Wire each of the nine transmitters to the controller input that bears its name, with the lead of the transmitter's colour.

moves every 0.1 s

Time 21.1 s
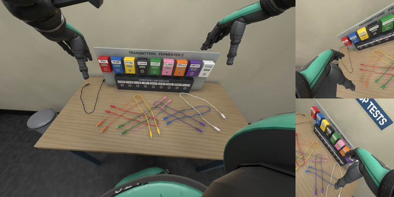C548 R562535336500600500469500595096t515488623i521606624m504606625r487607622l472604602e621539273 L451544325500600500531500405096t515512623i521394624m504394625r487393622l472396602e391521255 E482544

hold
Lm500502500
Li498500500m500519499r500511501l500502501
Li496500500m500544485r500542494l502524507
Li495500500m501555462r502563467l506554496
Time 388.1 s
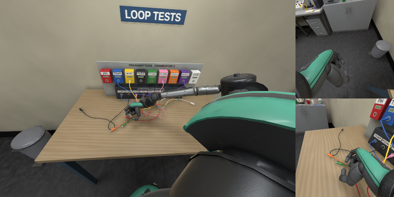C540 R478626347471586458419501558012t517528606i518566608m507543574r490540566l479539560e582547324 L359596233496589545589483543010t518471606i518435608m506456574r490459566l478461560e405530142 E459537

R480519494e480509510
R489517496
R496510499
hold
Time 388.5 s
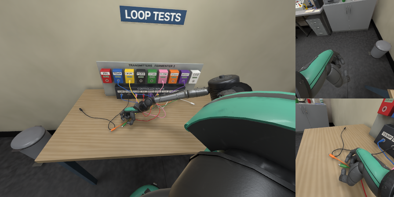C540 R472632345471586459418500558012t517528606i518566608m507543574r490540566l479539560e576550327 L359596233496589545589483543010t518471606i518435608m506456574r490459566l478461560e405530142 E459537

hold
hold
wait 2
R495503501500499500500t500501500i500499500
R490506502500498500500t500504499i500496499m500500499r500500499l500500499
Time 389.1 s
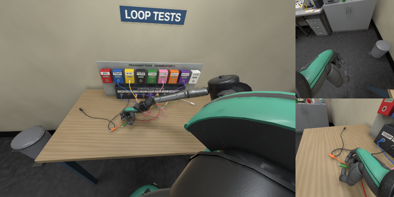C540 R472633345471586459418500558012t517528606i518566608m507543574r490540566l479539560e575551327 L359596233496589545589483543010t518471606i518435608m506456574r490459566l478461560e405530142 E459537

R490510502500498500500t500501500i500499500m500500501r499500500l501500500
R493513502500498500500t500504499i500497499m500500499r500500499l500500499
R497514501t500499501i500501501m500500501r500500501l500500501
R500513500i500501500
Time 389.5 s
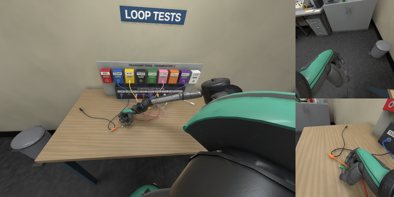C540 R469637346472586458417500555007t518531606i518563607m507543573r490540565l479539559e571555328 L359596233496589545589483543010t518471606i518435608m506456574r490459566l478461560e405530142 E459537

R500509500
R501509499t500502500i500497500
R501509498t500505500i500495500
hold
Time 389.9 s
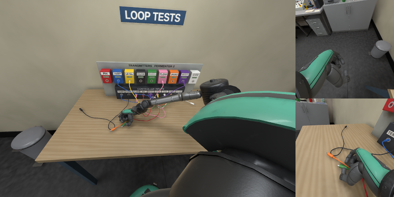C540 R468639347472587461417498556006t518532607i518562608m507543574r490540566l479538559e570555329 L359596233496589545589483543010t518471606i518435608m506456574r490459566l478461560e405530143 E459537

Ri501495500
Ri501495500
Rt500501500i501495500
Rt500498499i500500499
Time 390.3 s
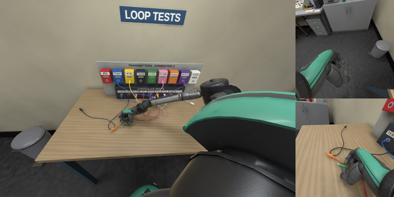C540 R468639348472588461417498556001t518534607i519557608m507543574r490540566l479538559e570555329 L359596233496589545589483543010t518471606i518435608m506456574r490459566l478461560e405530143 E459537

Rt501506496i501495496m500500498r500500498l500501499
Rt502513493i502489493m500500497r500500497l500501498
Rt502518490i503484490m500500497r500500497l500500497
Rm500500497r500500497l500500498
